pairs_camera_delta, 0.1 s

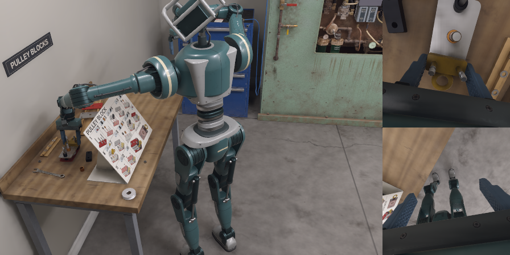R -55 -427 1883, 4 83 56, 81 -35 46, 110. L -597 72 1719, 2 93 37, -100 -2 9, 64. Base. Camera 1042, -4 -83 -56

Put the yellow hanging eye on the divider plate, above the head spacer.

R: position x=+0 y=+0 z=+0 | L: position x=+0 y=-1 z=-1 grip=+15 | base forward=+0 left=+0 turn_left=+0.0
